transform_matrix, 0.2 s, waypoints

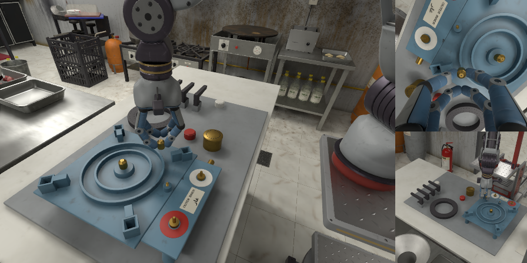R 775 243 118, 0 1 -100, 81 58 1, 11, tips 18 -12 146, 18 15 146, -18 6 144, -18 -6 144. Base. Camera 553 557 417, 31 -74 -59, -91 -41 4
matrix: -0.584 0.811 0.002 0.775 0.811 0.584 0.007 0.243 0.004 0.006 -1.000 0.118; gripper: 0.011; thumb: 0.018 -0.012 0.146; index: 0.018 0.015 0.146; middle: -0.018 0.006 0.144; ring: -0.018 -0.006 0.144
base: 0.000 0.000 0.000

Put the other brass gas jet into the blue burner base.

matrix: -0.836 0.548 0.000 0.759 0.548 0.836 0.007 0.274 0.004 0.006 -1.000 0.120; gripper: 0.000; thumb: 0.018 -0.001 0.141; index: 0.018 -0.002 0.140; middle: -0.018 -0.003 0.140; ring: -0.018 0.004 0.140
